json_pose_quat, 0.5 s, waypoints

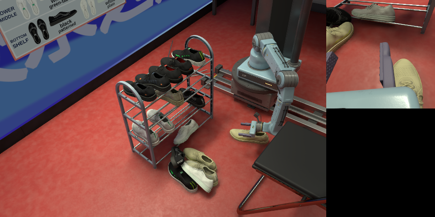R 487 129 174, 35 -93 -10, -92 -36 12, 72. Base. Camera 1738 748 1593, -51 -54 -67, -66 75 -10
{"arm": {"position": [0.487, 0.129, 0.174], "rotation": [0.416, 0.634, -0.382, 0.528], "gripper": 0.072}, "base": [0.000, 0.000, 0.000]}

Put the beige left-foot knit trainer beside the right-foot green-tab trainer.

{"arm": {"position": [0.361, 0.249, 0.101], "rotation": [0.385, 0.623, -0.425, 0.532]}}
